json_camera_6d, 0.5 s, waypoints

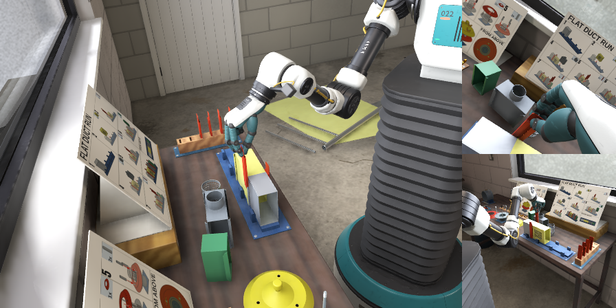R 30 -10 950, 4 91 42, -94 17 -29, 0, tips 16 43 124, 24 53 125, 6 51 125, -10 43 56, -22 41 51. Base. Camera 1521, -10 -82 -56
{"arm": {"position": [0.030, -0.010, 0.950], "rotation": [0.337, 0.380, -0.862, -0.941, 0.173, -0.291], "gripper": 0.000, "thumb": [0.016, 0.043, 0.124], "index": [0.024, 0.053, 0.125], "middle": [0.006, 0.051, 0.125], "ring": [-0.010, 0.043, 0.056], "little": [-0.022, 0.041, 0.051]}, "base": [0.000, 0.000, 0.000]}

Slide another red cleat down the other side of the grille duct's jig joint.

{"arm": {"position": [0.037, 0.036, 0.983], "rotation": [0.290, 0.400, -0.870, -0.957, 0.116, -0.265], "gripper": 0.000, "thumb": [0.018, 0.079, 0.103], "index": [0.019, 0.034, 0.115], "middle": [0.004, 0.033, 0.113], "ring": [-0.010, 0.044, 0.056], "little": [-0.021, 0.041, 0.051]}, "base": [0.000, 0.000, 0.000]}
